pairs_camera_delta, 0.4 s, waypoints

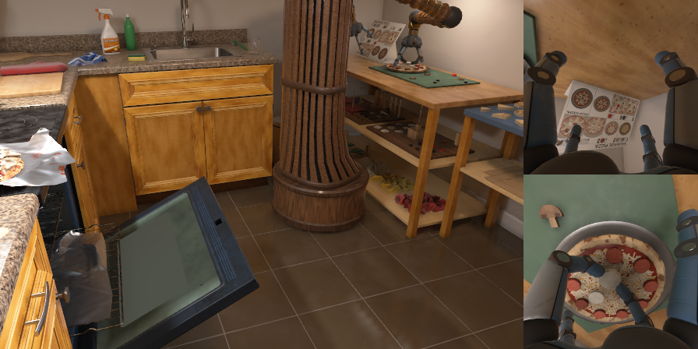R 952 -718 2672, -1 91 42, -57 -35 74, 34, tips 0 -28 162, 137 0 165, 0 26 162, -137 0 165. L 667 -925 2902, 36 53 77, -91 38 16, 195, tips 0 110 179, 110 0 179, 0 -110 179, -110 0 179. Base. Camera 1353, 0 -90 -43

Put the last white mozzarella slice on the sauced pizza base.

R: position x=-3 y=+18 z=+24 rotation rx=+2.2 ry=-0.8 rz=-3.3 grip=-2 thumb thumb_x=+0 thumb_y=+1 thumb_z=+0 index index_x=+0 index_y=+0 index_z=+0 middle middle_x=+0 middle_y=-1 middle_z=+0 ring ring_x=+0 ring_y=+0 ring_z=+0 | L: position x=+0 y=+0 z=-1 | base forward=+0 left=+0 turn_left=+0.0
